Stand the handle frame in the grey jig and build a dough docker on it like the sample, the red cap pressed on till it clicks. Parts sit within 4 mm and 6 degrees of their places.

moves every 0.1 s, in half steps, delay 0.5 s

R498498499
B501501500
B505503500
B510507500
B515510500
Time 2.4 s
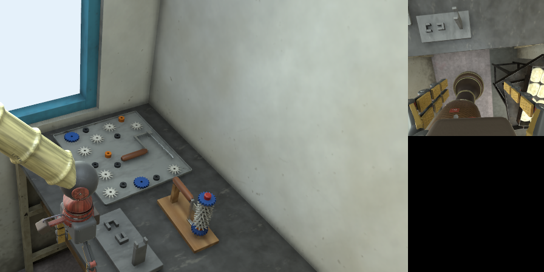C538 R468757439501600500558500418132e390621415

B519514500
B524517500
B528520500
B532522500
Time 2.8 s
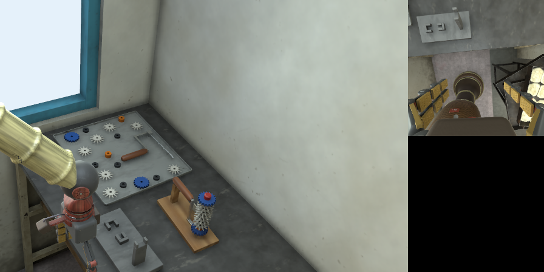C538 R469757440501600500558500418132e390621416

B535524500
B538526500
B541528500
B543530500
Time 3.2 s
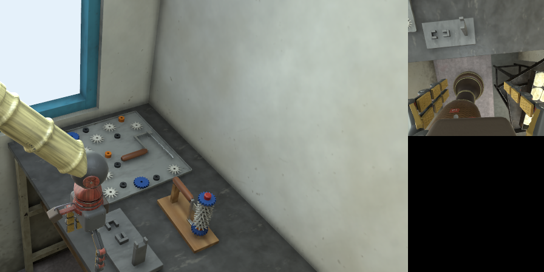C538 R472757450501600500558500418132e394621425

R497496500 B544531500
B544532500
B545532500
B545531500
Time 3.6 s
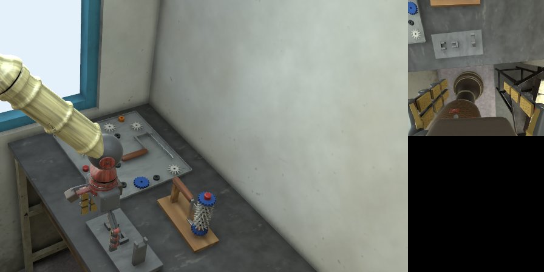C538 R478757467501600500558500418132e400621441

B544530501
B543530501
B541529500
B538527500
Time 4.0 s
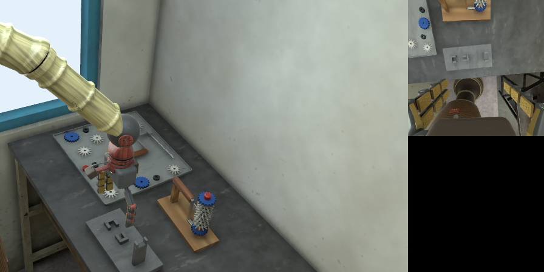C538 R485757486501600500558500418132e407621462

B535524500
B532522500
B528520500
B524517500
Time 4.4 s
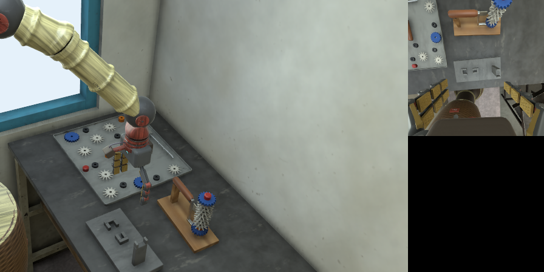C538 R493757509501600500558500418132e414621483

B519513500
B515510500
B510507500
hold
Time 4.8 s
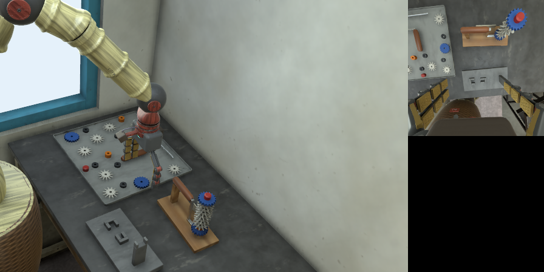C538 R499757526501600500558500418132e420621500

hold
hold
R499510522500500500460
R503526551500498500460
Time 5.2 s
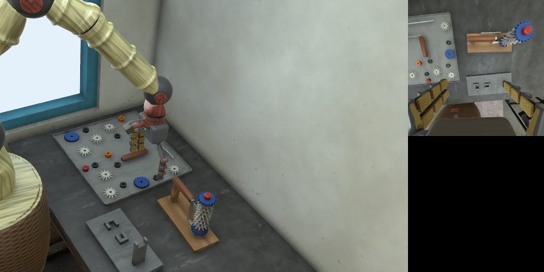C538 R502757534501600500558500418132e423621510

R503540578500496500460
R503544590
R498548594500498500460
R499546592501496498460
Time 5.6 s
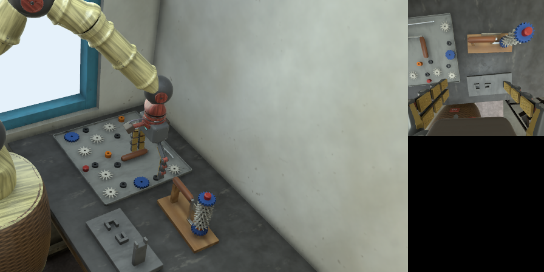C538 R502757535501600500558500418132e424621511

R500546593503496500460
R500546593503496500460
R502548594503498500460
R502548594503496500463
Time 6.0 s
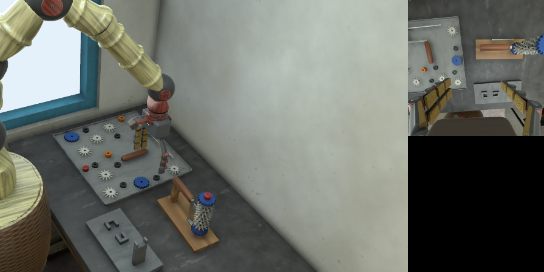C538 R503766552500600499559499419117e431625519

R503548593
R501546592503496500500
R501546592
R502546594503496500500
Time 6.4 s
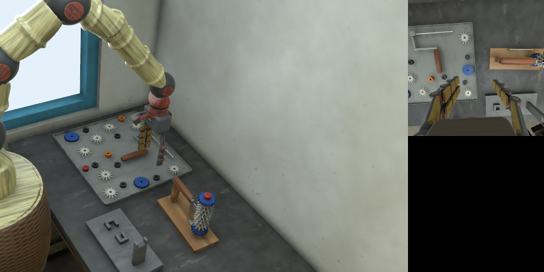C538 R503775569500600499561499421085e439632531

R503548593
R503548593503496500500
R503546593
R503544590
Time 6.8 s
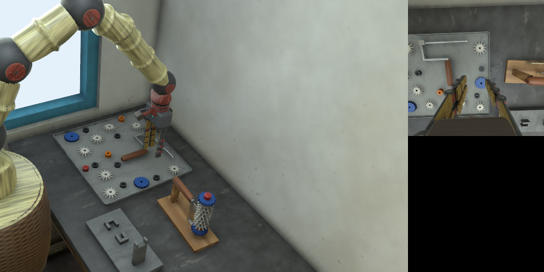C538 R504786589500600499563499422048e445642544

R503536576
R502526556
R502512528
hold
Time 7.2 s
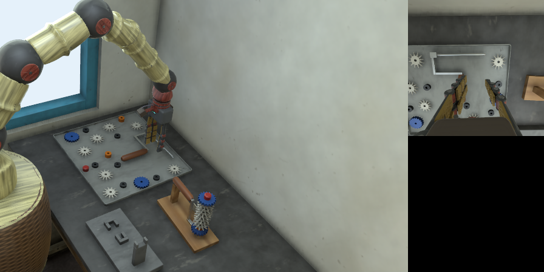C538 R505798612499600499565500424048e450654557

hold
hold
hold
hold
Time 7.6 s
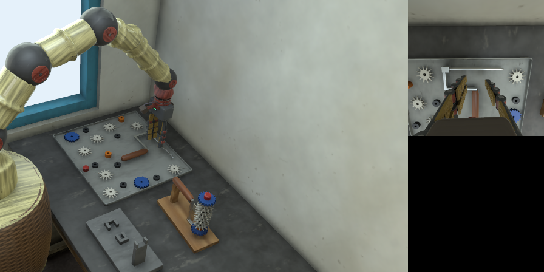C538 R505805626499600499565500424048e452665568

R498494499
R500492497
hold
hold
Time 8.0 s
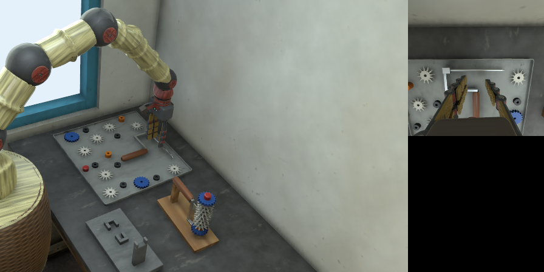C538 R505805627500600500565500424048e452666568

hold
hold
hold
hold
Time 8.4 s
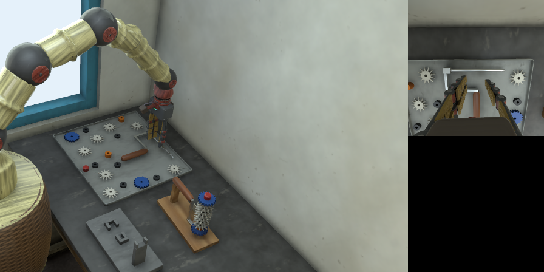C538 R505805627500600500565500424048e452665568

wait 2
R483500483500500500494
R463504469500502500500
R451508458500504500500
R450508457500504500500
R450510457500504500500
R453512462
R468522473
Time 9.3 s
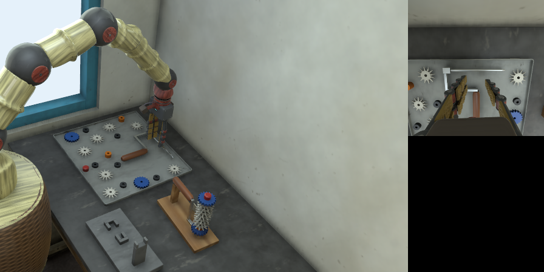C538 R505805627500600500565500424048e451665568

R485532487
R496532495
R500520497
R500506497500502500500
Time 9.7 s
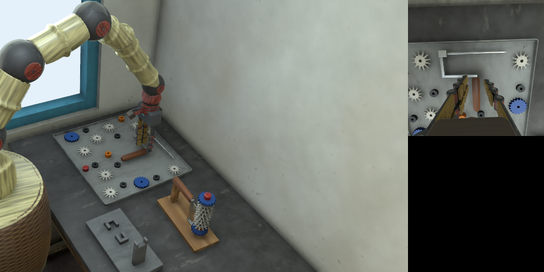C538 R494808618500600501563500422042e447660565

R498500496
hold
R500498497500500500460
R500498497500500500460
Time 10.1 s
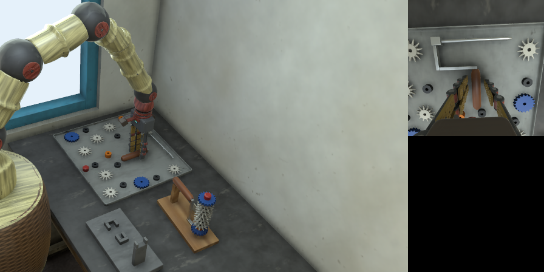C538 R490814615500600500562500422042e447662566

R500498497500500500460
hold
hold
R500498497500500500464
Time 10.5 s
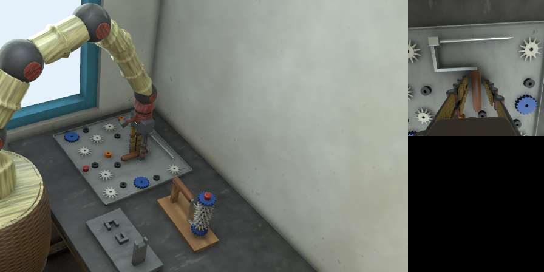C538 R490815615500600500562500421042e447662566

hold
hold
hold
hold
hold
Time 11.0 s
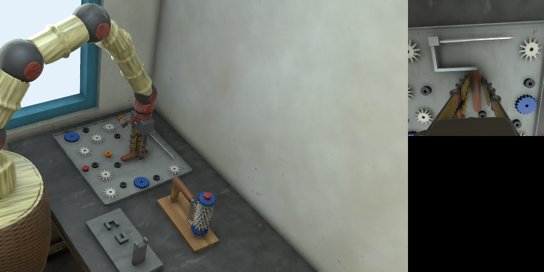C538 R490815615500600500562500421028e447662566

hold
R500470497
R501444496500498500500
R506428485502494497500
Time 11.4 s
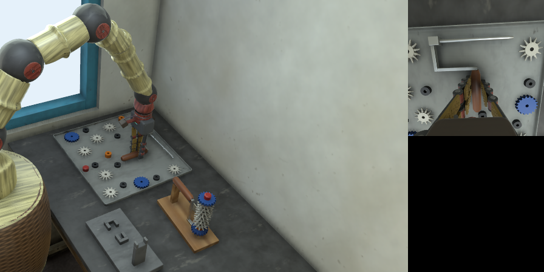C538 R490815615500600500562500421023e447662566

R511436464504488491500
R520456441508480486500
R529472425511474481500
R531484414511472478500
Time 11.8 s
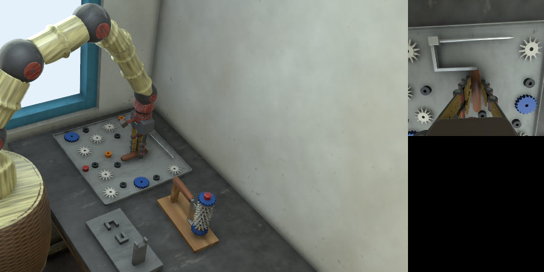C538 R490815615500600500562500421022e447661566

R531484414510470475500
R528484415508470474500
R526482415508470474500
R526482415508472474500
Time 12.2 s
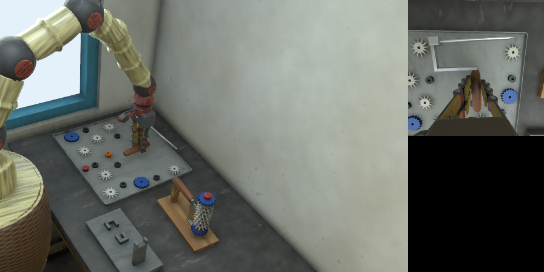C538 R492802608506600504568498427022e443651557

R524484417507474473500
R523484416505474472500
R521480415506474470500e492500435
R519478418506474470500
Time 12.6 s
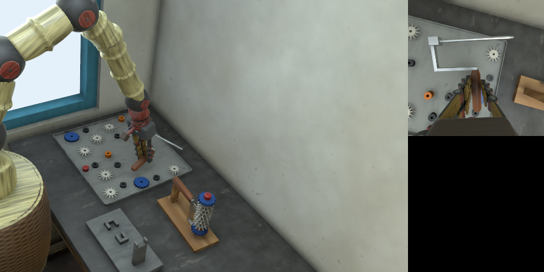C538 R499800591521597514581491443022e441644544

R515480420505476469500
R515480423503478468500
R511482422501478467500
R507480424501480467500
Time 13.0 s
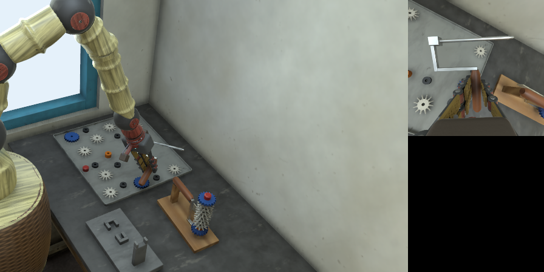C538 R503797576534591524588479457022e441640532

R503478426501480467500
R502478428500482466500
R501478430501482464500
R495478431501484464500
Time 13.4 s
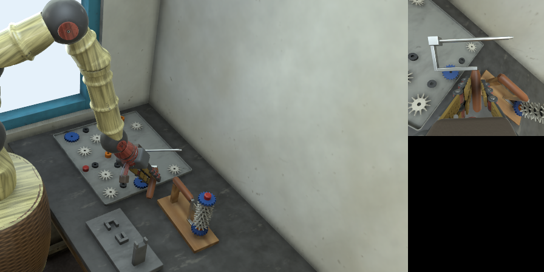C538 R507794559547581535588461472022e440640519

R494478432501484464500
R491480433499486463500
R488480433499486463500
R485482435499488463500
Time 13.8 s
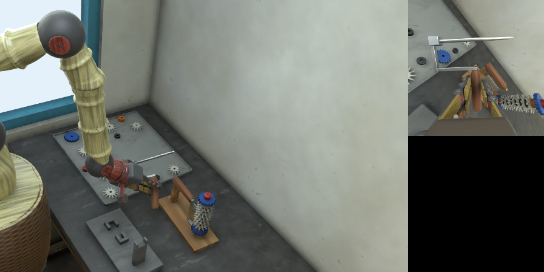C538 R509790543559567544579440485022e441643507

R482482436498490462500
R477486435499492460500
R476488434499492460500
R471494430500492461500
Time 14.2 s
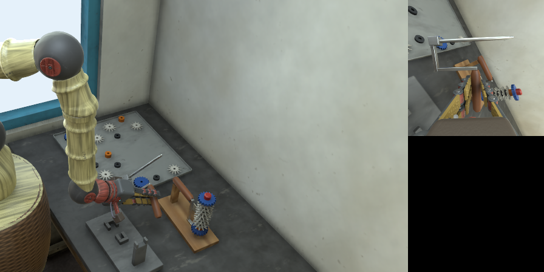C538 R508785527570548553559420495022e443649492

R468498431499494463500
R469502439499498467500
R473502454498498474500
R485500477500498486500
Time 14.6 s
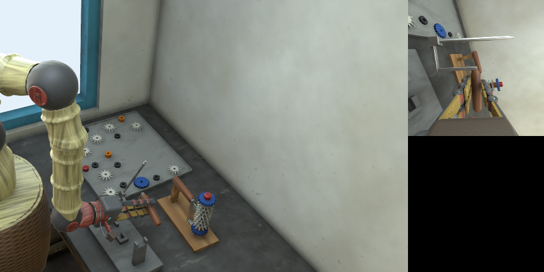C538 R504782513576529558535406500022e443659476

R495498494501500496500
hold
hold
hold
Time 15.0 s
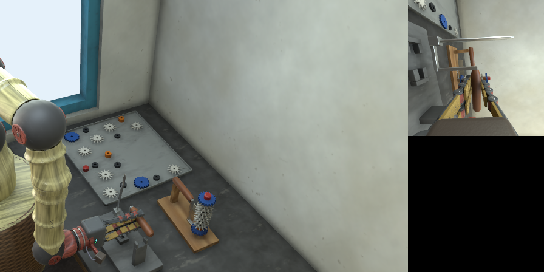C538 R499782500578510562512401502022e440672458

hold
R496496499
hold
hold
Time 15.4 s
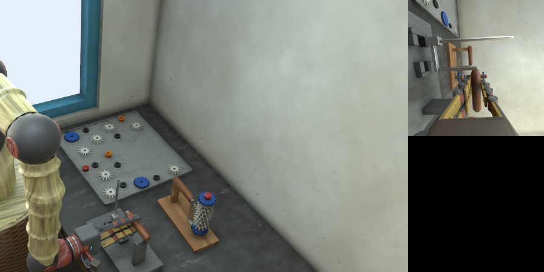C538 R496783495578504562503400502022e439676454

hold
hold
hold
hold
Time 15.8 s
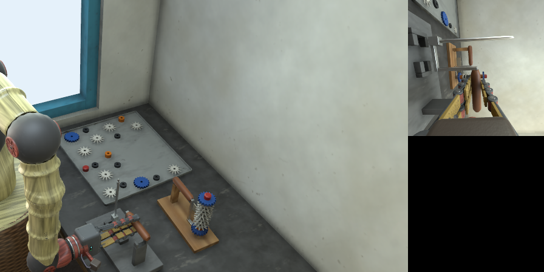C538 R496783495578504562503400502022e439676454

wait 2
R490498500496500495500
R484502501493500493500
R484504501493500493500
R489504502495500494500
R493506500
R494508501
R494506505
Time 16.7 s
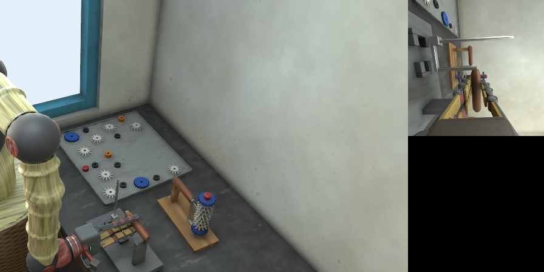C538 R496783495578504562502400503022e439676454

R493502507
R496500502503500502500
R500504497507500505500
R502508494510498507500
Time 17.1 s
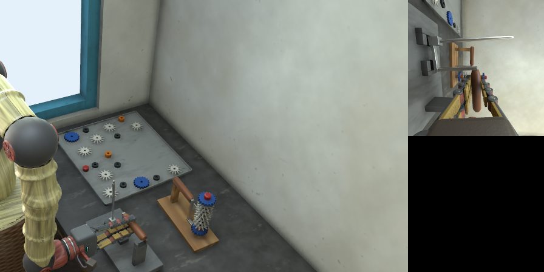C538 R494785495579503562498400507022e438679453

R501508496507500507500
R500508497504500505500
R498506499
R498504499
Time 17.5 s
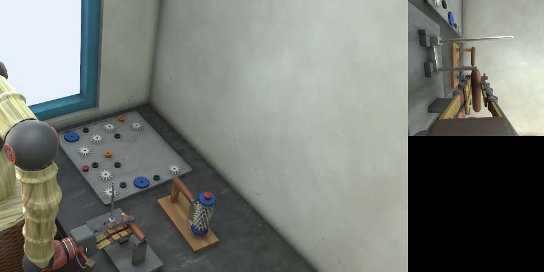C538 R493786496579503562498400507022e439680453

hold
hold
hold
R498502499
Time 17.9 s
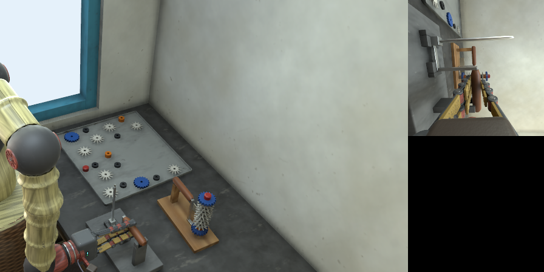C538 R494789495578503562502400502022e440682451

R497506498500500500523
R496504499
hold
hold
hold
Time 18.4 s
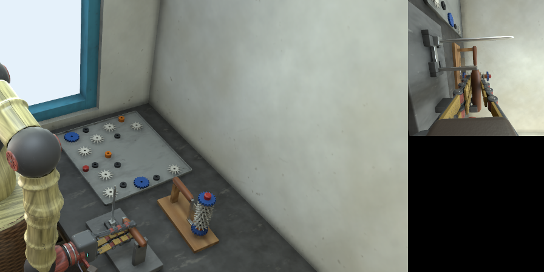C538 R494790495578503562503400502022e440683451

hold
hold
hold
R496498499
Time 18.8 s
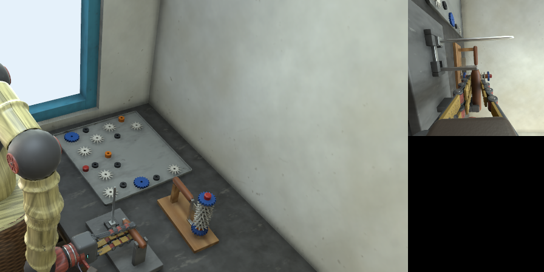C538 R494791494578503562503400502022e440684451

R484496488
R469496478
R462494471
R464496475
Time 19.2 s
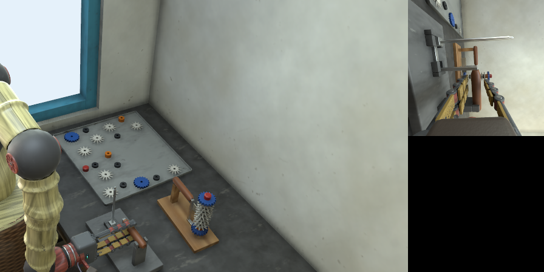C538 R494791494578503562503400502042e440684451

R479496485
hold
R499496502
hold
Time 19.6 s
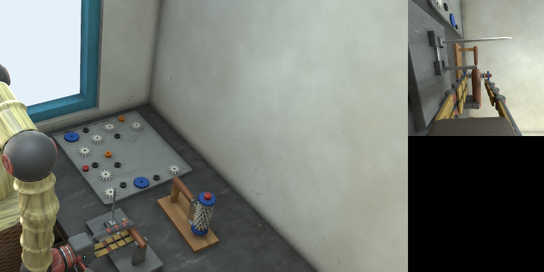C538 R492791493578503562503400502046e437684448

hold
hold
hold
R497498500
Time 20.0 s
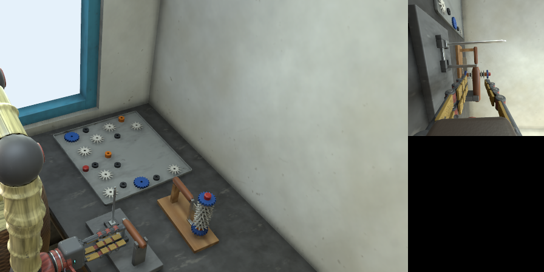C538 R487791488578503562503400502046e433684444

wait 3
R498480496495500507519
R499462492488502516500
R501446491483504525500
R504438498480504528500
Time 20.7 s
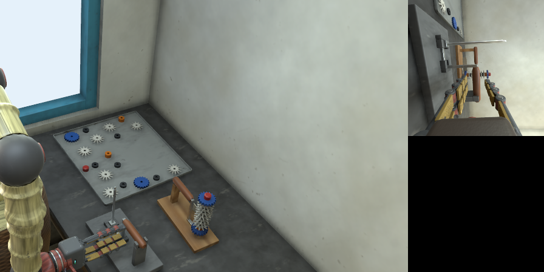C538 R487791488578503562503400502046e433684444

R513436506479504529500
R522440518478506531500
R531450532478506531500
R539458545479508529500
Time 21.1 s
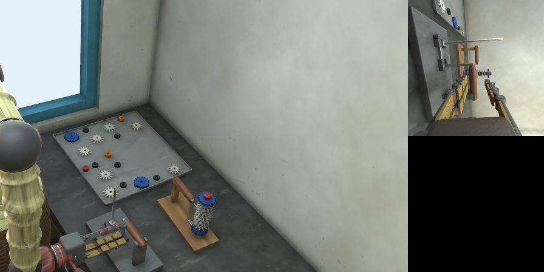C538 R487786487578513561511401507046e431676447

R543472557480508528500
R543486567480508528500
R541500573480508528500
R541508578480510528500
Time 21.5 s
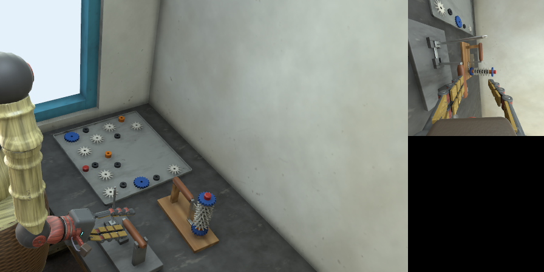C538 R491774489575539553533408521065e423649466

R534518583480510528500
R530526590482510529500
R519534594484510530500
R510540597484512530500
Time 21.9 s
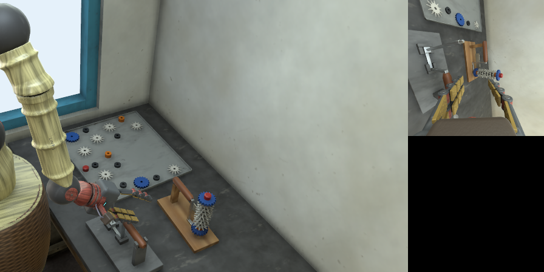C538 R501770502568561542552421531065e416633488

R498540589486510527500
R490538576490508525500
R488534565492508521500
R488532555495506518500
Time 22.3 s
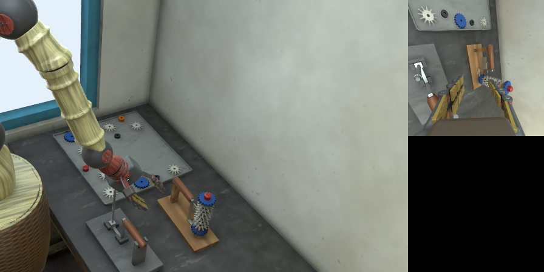C538 R508774518557577529568436536065e417630500

R487526550495504514500
R484526543495504514500
R486524544497504515500
R484530547496506517500
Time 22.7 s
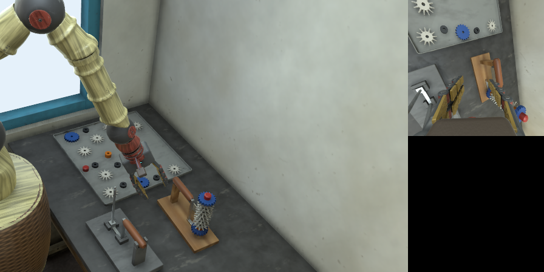C538 R509782537542589516582455535065e428630512

R482534553495506518500
R480534557495506518500
R475534563496506519500
R469542576495508524500
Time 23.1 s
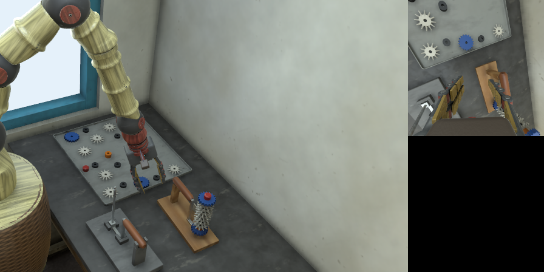C538 R506789548532594510588467533065e440630522

R470542577496508527500
R477536564497506522500
R485522538500504514500
R492506514501502506500
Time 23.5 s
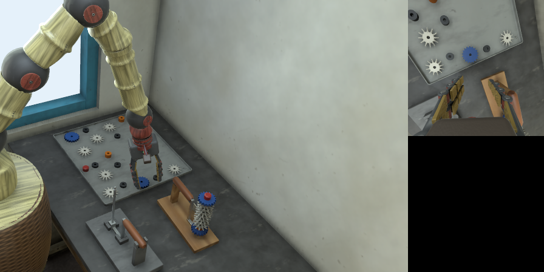C538 R502797561518598504594482530065e449633534

hold
hold
hold
hold
